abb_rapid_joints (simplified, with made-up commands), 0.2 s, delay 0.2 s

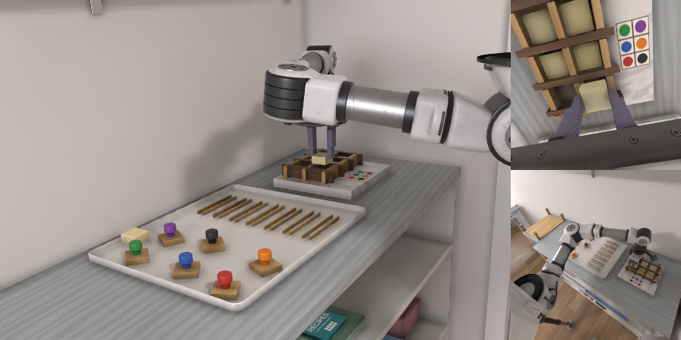R joints -17 98 87 96 82 92 15, 691 -272 86, 0 0 -100, -100 8 0, 37. Torso joints 608. Base. Camera 168 886 435, 50 -81 -29, -86 -51 -6
MoveAbsJ [-17.5,98.2,86.9,96.4,81.5,92.4,15.4], v10, fine, tool0;
g_MoveTo 37.4;
Set_torso [607.9];
Set_base [0.0,0.0,0.0];

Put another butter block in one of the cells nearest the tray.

MoveAbsJ [-17.1,97.8,88.0,96.3,82.1,92.3,15.3], v30, fine, tool0;
g_MoveTo 35.1;
Set_base [-0.1,0.0,0.0];
